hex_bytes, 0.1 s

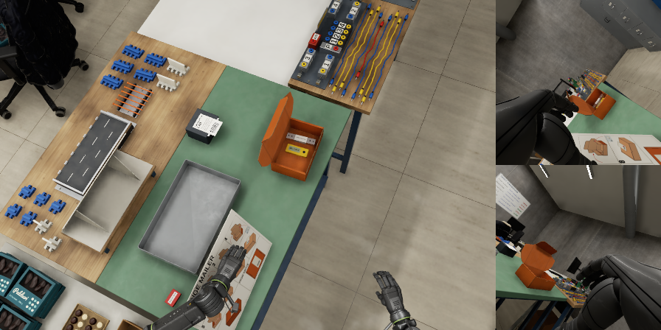R 314 1640 287, -28 69 66, -12 -71 69, 66, tips 13 0 105, 18 79 105, 3 79 105, -11 79 102, -23 80 90. L -159 1525 343, 4 91 41, -50 37 -78, 81, tips 13 8 104, 17 -87 105, 4 -87 105, -11 -87 102, -24 -86 87. Base. Camera 1853, -7 91 42, 100 8 0

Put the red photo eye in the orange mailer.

8008008008008008002F58008008008008008008008008008008008008008008008047FF7FE80080080000080080080080080080080080080080080080080080080079D84D7F2
